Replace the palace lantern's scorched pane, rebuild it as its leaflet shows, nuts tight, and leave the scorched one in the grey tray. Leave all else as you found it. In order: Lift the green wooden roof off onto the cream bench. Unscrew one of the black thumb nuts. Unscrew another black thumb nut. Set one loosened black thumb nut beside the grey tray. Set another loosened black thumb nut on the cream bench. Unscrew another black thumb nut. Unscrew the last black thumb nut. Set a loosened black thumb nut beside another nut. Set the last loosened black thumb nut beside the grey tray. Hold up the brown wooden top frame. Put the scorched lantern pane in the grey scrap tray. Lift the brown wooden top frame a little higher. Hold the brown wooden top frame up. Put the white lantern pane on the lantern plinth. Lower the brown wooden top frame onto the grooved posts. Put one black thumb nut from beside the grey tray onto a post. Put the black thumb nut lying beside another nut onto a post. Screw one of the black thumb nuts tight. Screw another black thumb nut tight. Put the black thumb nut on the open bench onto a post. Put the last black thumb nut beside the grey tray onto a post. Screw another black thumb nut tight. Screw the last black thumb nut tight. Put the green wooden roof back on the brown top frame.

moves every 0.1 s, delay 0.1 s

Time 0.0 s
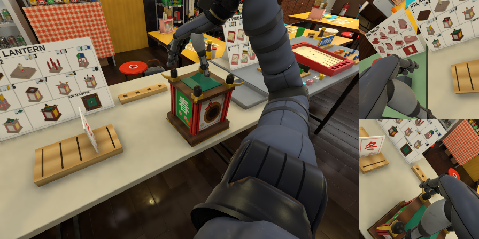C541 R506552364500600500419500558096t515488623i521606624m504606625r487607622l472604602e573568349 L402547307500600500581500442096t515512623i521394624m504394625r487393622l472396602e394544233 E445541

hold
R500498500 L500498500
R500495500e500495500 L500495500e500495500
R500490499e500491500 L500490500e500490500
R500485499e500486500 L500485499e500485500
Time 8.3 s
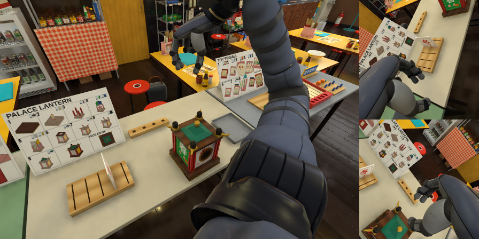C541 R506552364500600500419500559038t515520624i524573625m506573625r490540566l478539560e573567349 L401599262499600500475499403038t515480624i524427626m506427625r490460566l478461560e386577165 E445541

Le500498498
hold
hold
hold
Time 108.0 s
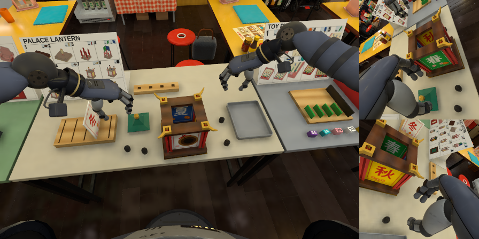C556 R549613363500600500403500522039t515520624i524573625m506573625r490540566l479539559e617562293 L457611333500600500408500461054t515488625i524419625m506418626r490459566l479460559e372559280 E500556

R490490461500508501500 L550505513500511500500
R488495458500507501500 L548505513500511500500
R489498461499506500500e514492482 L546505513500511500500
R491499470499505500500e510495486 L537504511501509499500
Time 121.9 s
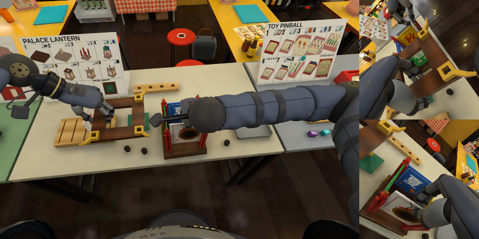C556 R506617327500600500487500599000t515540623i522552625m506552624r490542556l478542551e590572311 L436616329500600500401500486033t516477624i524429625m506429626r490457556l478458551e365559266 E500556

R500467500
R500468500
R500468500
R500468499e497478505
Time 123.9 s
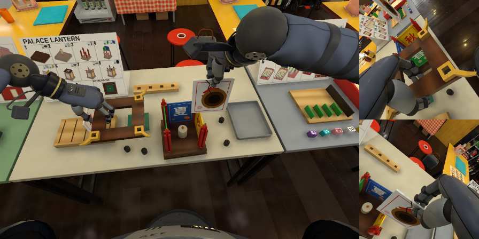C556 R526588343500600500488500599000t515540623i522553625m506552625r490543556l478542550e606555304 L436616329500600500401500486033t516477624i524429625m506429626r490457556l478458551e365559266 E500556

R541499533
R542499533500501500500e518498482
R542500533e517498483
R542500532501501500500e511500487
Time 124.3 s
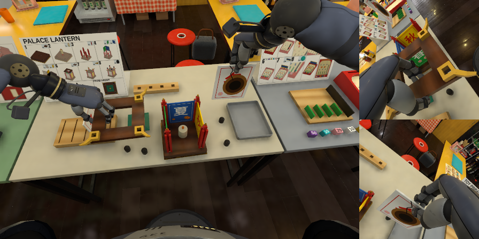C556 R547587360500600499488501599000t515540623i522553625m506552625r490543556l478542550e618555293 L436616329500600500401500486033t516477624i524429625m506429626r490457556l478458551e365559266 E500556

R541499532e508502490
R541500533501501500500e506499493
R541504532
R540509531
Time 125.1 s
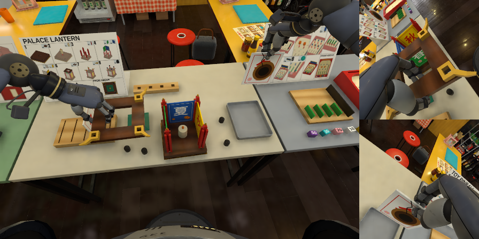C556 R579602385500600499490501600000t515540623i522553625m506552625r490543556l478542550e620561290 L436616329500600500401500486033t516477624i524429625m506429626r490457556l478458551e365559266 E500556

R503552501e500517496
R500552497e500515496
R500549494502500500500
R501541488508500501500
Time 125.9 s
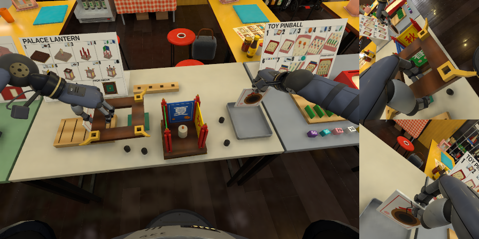C556 R581636378498598521491479597000t515540623i522553625m506552625r490543556l478542550e625574279 L436616329500600500401500486033t516477624i524429625m506429626r490457556l478458551e365559266 E500556

R501521479517499502500
R501517484517500502500
R501514489515500502500t502532483i497483492m499483489
R502514491509500501500t500512496i499494498m500494497
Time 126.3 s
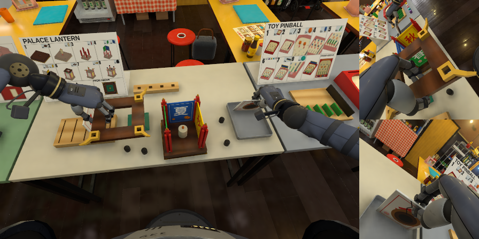C556 R582645370495588547491452588000t515540623i522553625m506552625r490543556l478542550e627587262 L436616329500600500401500486033t516477624i524429625m506429626r490457556l478458551e365559266 E500556

R502516491t500499500i500501500m500501500
R502517491t500498500i500502500m500502500
R501515490t500501499i500500499m499500500
R501515490t500501499i500501500m500501500
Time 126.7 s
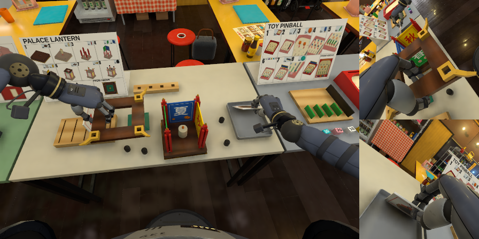C556 R582652365495587550492450586003t515536624i522555625m506554625r490543556l478542550e626592257 L436616329500600500401500486033t516477624i524429625m506429626r490457556l478458551e365559266 E500556

R501515490t500497499i500506500m500507500r500500501l500500501e498506494
R502516491t500490500i501513500m501515500r500497503l500498504
R501517493t500493500i501509500m501511500r500498506l500499503
R500517495t500488501i501509500m500510500r500500504l500499504
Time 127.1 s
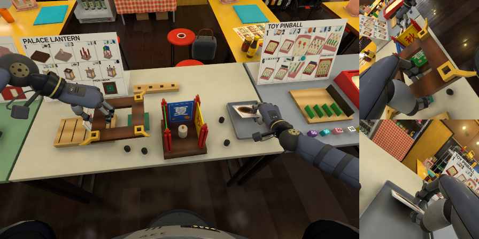C556 R583659361495587550491450586022t515529623i523564625m506565625r490541559l478540553e624596254 L436616329500600500401500486033t516477624i524429625m506429626r490457556l478458551e365559266 E500556

R500516496t500491501m500504501r500500503
R500514497t500492501i500505501m500504501r500500502l501498504
R500511499t500495500
R500509499t500498500m500501500r500500502l501499503 Lt502474493m499516494
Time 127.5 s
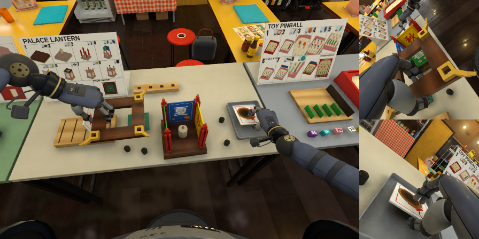C556 R583665360495587550492450586037t515519624i523570626m506570626r490541563l478539557e621601252 L436616329500600500401500486033t516477624i524429625m506429626r490457556l478458551e365559266 E500556

R501508499r500500502
Rt500502501r500500502
R500501499t500503500r500500502l500500501
Rt500503500
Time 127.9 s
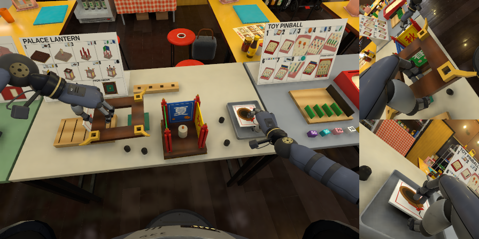C556 R583667360495587550492450586036t515520625i523571626m506570625r490541565l479539559e620602251 L436616329500600500401500486033t515477625i524429625m506429626r490457556l478458551e365559266 E500556

Rr500499501
R499500501t500502500
R500500500t500502500
R500500500t500502500
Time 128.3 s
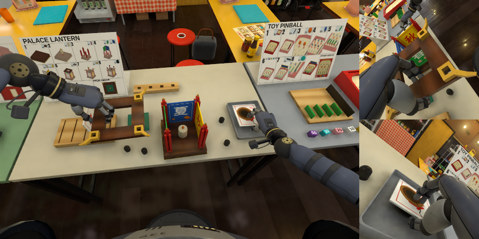C556 R583667360495587550492450586034t515522625i523571626m506570625r490540566l479539560e620602251 L436616329500600500401500486033t515477625i524429625m506429626r490457556l478458551e365559266 E500556

hold
hold
hold
R501499496 L510499502
R501499491t500501500i500499500 L521499503
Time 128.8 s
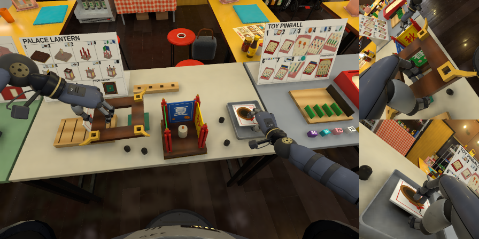C556 R583667359495587550492450586033t515523625i523571626m506570625r490540566l479539560e621602251 L438616330500600500401500486033t515478625i524429625m506429626r490457556l478458551e366559267 E500556

R501496490 L526498504
R501491492 L527498505
R501483495 L527498505
R500477496t500496500i500504500m500503500e513479503 L527499505
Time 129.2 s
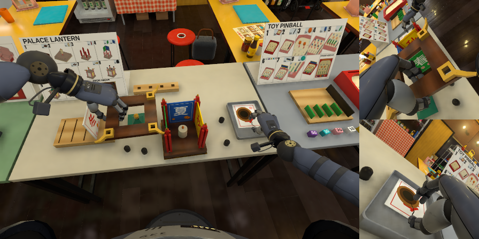C556 R583663356495587550492450586032t515523625i523570626m506570625r490540566l479539560e623598249 L450615332500600500401500486033t515477625i524429625m506429626r490457556l478458551e370561276 E500556

R498472498499496499500t500490500i500511500m500510500 L527499504
R495468500498491497500 L527499504
R492461501497485496500 L527499505t501473492i499513497m499515494
R490456501495481495500 L525499505
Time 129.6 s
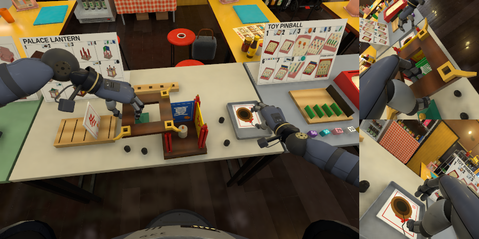C556 R581651356493588547482452586050t515515625i523580626m506579626r490540566l479539560e629589251 L460616333500600500401500486033t515477625i524429625m506429626r490457556l478458551e374563283 E500556

R491462500496483495500 L520499504e511498516
R493470500497487496500 L515499503
R493475500497489497500e504477507 L513498502
R494475501497490498500 L512498501
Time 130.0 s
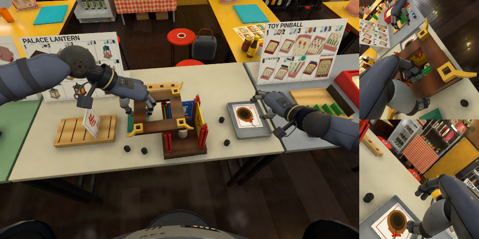C556 R577634356489591540457460581052t515514625i523581626m506580625r490540566l479539560e635569257 L470615335500600500401500486033t515477625i524429625m505429626r490457556l478458551e380563291 E500556

R494478500498490498500 L512499501
R495478501498491497500 L511499502
R494479501498491497500e500480508 L511499502
R494479501498491498500 L510499502
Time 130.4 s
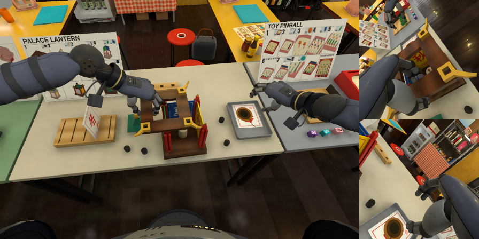C556 R575625356488593535444464575052t515514625i523581626m506580625r490540566l479539560e635558260 L475615336500600500401500486033t515477625i524429625m505429626r490457556l478458551e383563294 E500556

R495480500497491498500 L510499502
R492475501497489497500e499491504 L513499502
R486466500496483495500e498495507 L519499503
R480462499495479494500 L523499504
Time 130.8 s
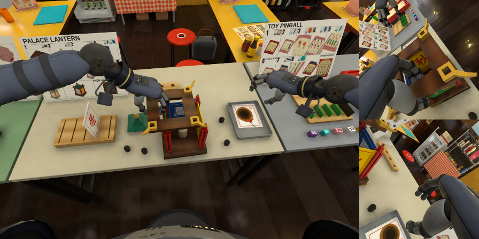C556 R571613356487595528430471565052t515514625i523581626m506580625r490540566l479539560e635554263 L481615337500600500401500486033t515477625i524429625m505429626r490457556l478458551e387564299 E500556

R472464497495477494500 L522499504
R464471494494475494500 L518499503
R457482491494475493500 L509499502
R451491488495476493500
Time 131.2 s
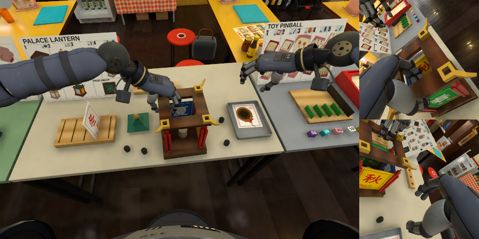C556 R555601353488598515408484536052t515514625i523581626m506580625r490540566l479539560e630551275 L488615339500600500401500486033t515477625i524429625m505429626r490457556l478458551e392564304 E500556

R449497486495478493500e475492541
R449499486495478493500e472493541 L500499499
R450500487495479494500e467494541
R454502488495481495500e465495538
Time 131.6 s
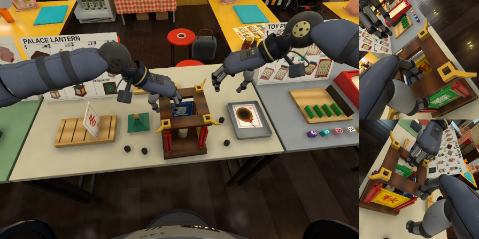C556 R533600347496600505400495504052t515514625i523581626m506580625r490540566l479539560e618548294 L489615339500600500401500486033t515477625i524429625m505429626r490457556l478458551e393564304 E500556

R465501490496485496500
R477500493497490497500
R489500496499495499500
hold
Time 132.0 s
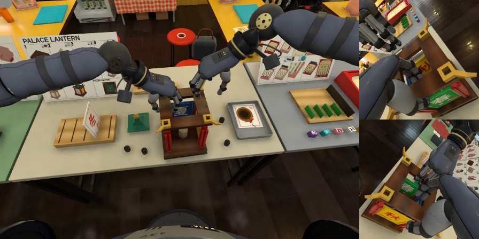C556 R522601343500600500401500487052t515514625i523581626m506580625r490540566l479539560e609547302 L489615339500600500401500486033t515477625i524429625m505429626r490457556l478458551e393564304 E500556

hold
L500499500
hold
R499500500
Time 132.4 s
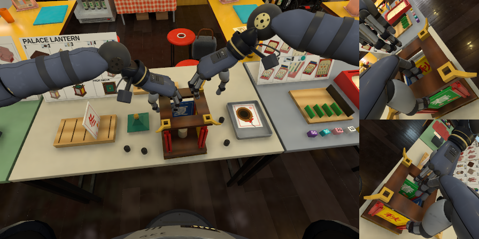C556 R522601343500600500401500487052t515514625i523581626m506580625r490540566l479539560e608547302 L489615339500600500401500486033t515477625i524429625m505429626r490457556l478458551e393564304 E500556

R496506499
R492515499
R491518499
R494517499
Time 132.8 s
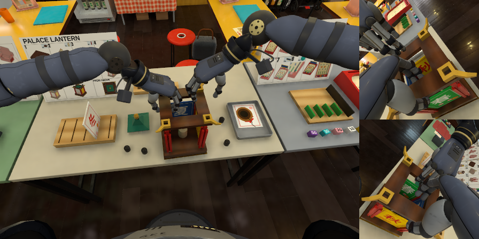C556 R519606343500600500401500487052t515514625i523581626m506580625r490540566l479539560e607550304 L488615339500600500401500486033t515477625i524429625m505429626r490457556l478458551e393564304 E500556

R497515499
R499514499
R500513500e498502502
R500513500
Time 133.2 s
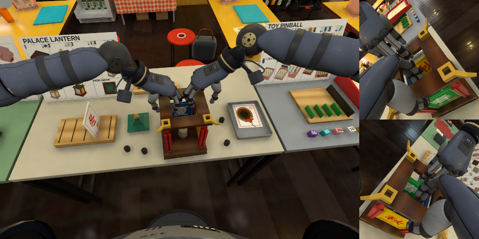C556 R519612343500600500401500487052t515514625i523581626m506580625r490540566l479539560e606552305 L489615339500600500401500486033t515477625i524429625m505429626r490457556l478458551e393564304 E500556

R500508500
hold
R500500499
Rt500508500i500494500m500494500
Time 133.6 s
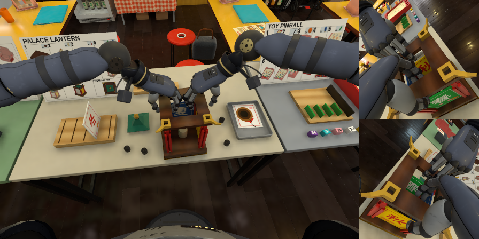C556 R519615343500600500401500487052t515514625i523581626m506580625r490540566l479539560e606553305 L489615339500600500401500486033t515477625i524429625m505429626r490457556l478458551e393564303 E500556

Rt500514500i500488500m500488500
Rt500513500i500488500m500488500
Rt500512500i500486500m500487500
Rt500506498i500496499m500497498
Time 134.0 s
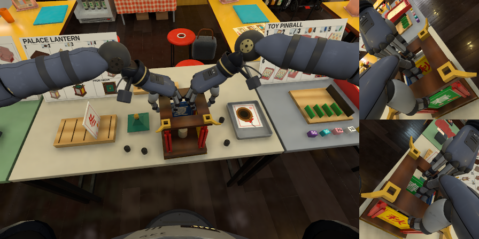C556 R518615343500600500401500487035t515521625i524571627m506572627r490540566l479539560e606553305 L489615339500600500401500486033t515477625i524429625m505429626r490457556l478458551e393564304 E500556

Rt501517495i499492497m500493496r500500497l500501498 Lt502473492i498514496m500515494
R501500500t502528490i498488495m499489494l501500497
Rt502528491r500500497l501501497
Rt503528491i499485496m499486495r500500497l501501497
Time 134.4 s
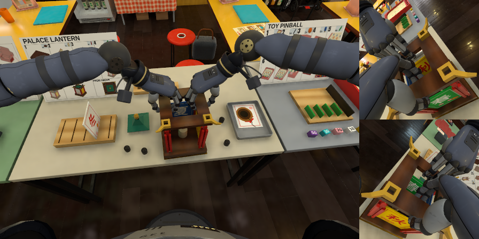C556 R519615343500600500401500487034t515524624i523572625m506572625r490540563l479539557e606553305 L489615339500600500401500486033t515477625i523429625m506429625r490457556l478458551e393564304 E500556

Rt503527492r500500497
Rr500500497l500500498
Rr500500497l500500498
hold
Rr500501497l500501498
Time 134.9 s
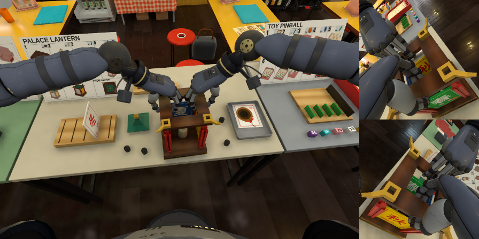C556 R519615343500600500401500487033t515523624i524572625m506572625r490540558l479540553e606553305 L489615339500600500401500486033t515477625i523429625m506429625r490457556l478458551e393564304 E500556

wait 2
Rr499501499l500501499 L499500499500501500500t501482496i499509498m500510497
L498500499t500496499i500502499m500502499
Lt500501500i500499500m500499500
Ri498485496r500502499l500500499 L498498500t500503500i500498500m500498500
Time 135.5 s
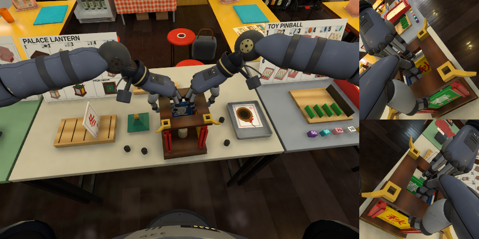C556 R518615343500600500401500487033t515524624i524572625m506572625r490541557l478542552e606553305 L488615338500600500401500487035t515478625i523428625m506428626r490457556l478458551e393564303 E500556

L498491500t500504500i500498500m500498500
L498482500t500506500i500496500m500496500r500501501l500500501
L495473499t500504500i500496500m500497499r500502504
R502499500 L489470499t500494500i500504500m501505499r500503510l501503508
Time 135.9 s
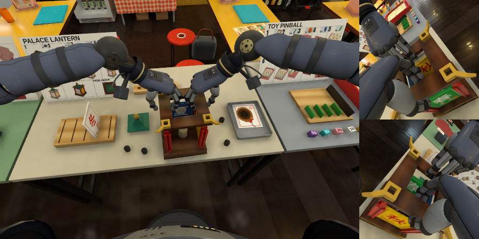C556 R519615343500600500401500487033t515523624i524572625m506572625r490543556l478542551e606553305 L487609339500600500401500487044t515483625i523424625m506424626r490458556l478458551e391561303 E500556

R511499500 L473478504t500493500m501506500
R521499501 L457491508i500507500e477494479
R527499502 L449498509t500495500i500505500m500505500l500500502e474495474
R530500503 L448501509t500499500i501500500m500501500
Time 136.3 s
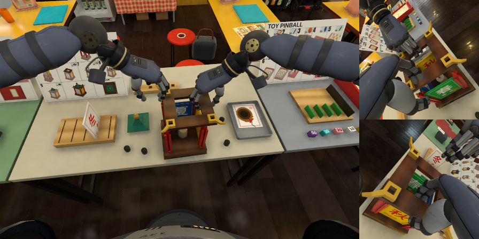C556 R525615344500600500401500487033t515523624i524572625m506572625r490543556l478542551e610554301 L473601341500600501401500487033t515477625i523429625m507429626r490460566l479461559e382558294 E500556

R532500503 L449503509t500492498i500503499m499504498r500499499l500499500
R532500502 L449503510499501501500t500499500i500502500m500502500r501500500
R532500502e512498488 L449503510t500492498i499504499m500504499r500500499
R532500503 L449505510500501500500t501486496i499507499m500507498r500500497l501500497
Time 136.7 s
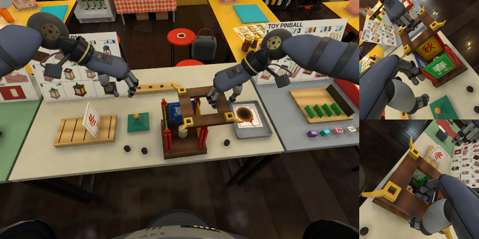C556 R539615345500600500401500487033t515523624i524572625m506572625r490543556l478542551e617554294 L450602345500600500401500488025t515472624i524432625m506433625r490460566l478461559e374559284 E500556

R532499503 L450510509t500502500i500500501m500499500r500500501l500500501e491500485
R531499502 L451516508500501501500e493501487
R531500503 L453522508i501497501m500496502r500500502l500500502e495503490
R532501503 L457528508
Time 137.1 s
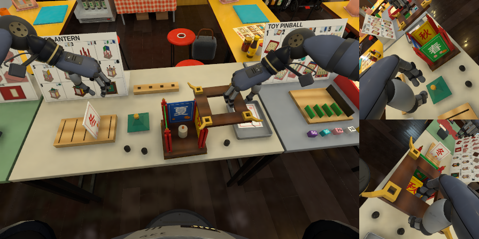C556 R554615346500600500401500487033t515523624i524572625m506572625r490543556l478542551e622554288 L428608350500600500401500489023t515471624i523433626m506433625r490460566l478461560e371560278 E500556

R532500503 L462533508500501500500
R531500502 L466535507
R528500502 L473530504
R523499502 L481521502
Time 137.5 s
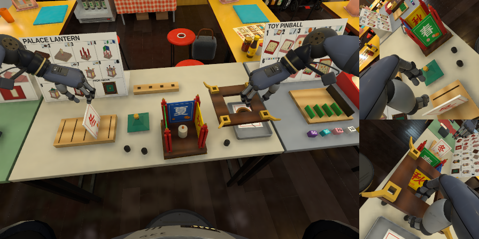C556 R568616347500600500401500487033t515523624i524572625m506572625r490543556l478542551e625555284 L411622353501600500400501490025t515473624i524433625m506433625r490460566l479461560e371565278 E500556

R513499501 L491511501
hold
L500500500
hold
